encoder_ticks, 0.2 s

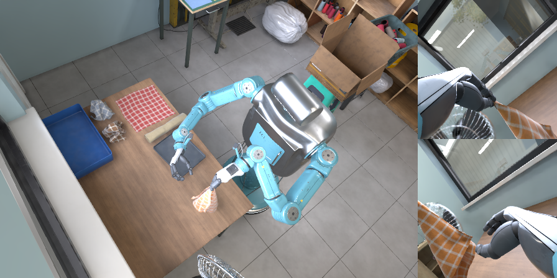R joints 30 35 -25 95 101 -32 18, 562 -114 171, 2 98 -21, 100 0 9, 36, tips 15 22 124, 21 72 125, 4 72 125. L joints 89 17 -59 116 19 -107 65, 561 46 372, 50 0 -86, -86 0 -50, 0, tips 10 -40 124, 21 -43 123, 9 -51 127. Torso joints 256. Base. Camera 948 261 1505, -39 -31 -87, -78 61 13
2390,2442,1767,3134,3195,1682,2256,36,15,22,124,21,72,125,4,72,125,3055,2239,1374,3371,2265,831,2785,0,10,-40,124,21,-43,123,9,-51,127,256,0,0,2048

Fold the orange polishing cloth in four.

2390,2442,1767,3135,3196,1682,2256,36,15,22,124,21,72,125,4,72,125,3056,2239,1374,3371,2265,830,2785,0,19,-67,112,18,-30,117,5,-37,120,256,0,0,2048
